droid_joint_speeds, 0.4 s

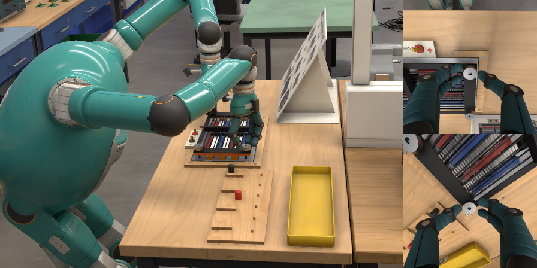R joints 109 65 -61 101 -83 100 -168, 518 -175 55, 0 0 -100, 64 77 0, 29, tips 0 -24 145, 12 22 146, -12 22 147. L joints 148 64 -105 121 -65 71 162, 411 102 55, -1 0 -100, 12 99 0, 28, tips 0 23 145, 12 -22 147, -12 -22 147. Torso joints 363. Base. Camera 575 -1830 779, -10 92 -39, 100 8 -6

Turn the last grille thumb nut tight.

[-0.01, 0.01, -0.01, 0.00, -0.01, -0.01, 0.09, 0.84, 0.000, 0.000, 0.000, 0.000, -0.013, 0.000, 0.000, -0.014, 0.000, -0.02, -0.01, 0.02, 0.01, -0.02, 0.00, -0.10, 0.87, 0.000, -0.005, 0.001, 0.000, 0.016, 0.000, 0.000, 0.018, 0.000, 0.000, 0.000, 0.000, 0.000]
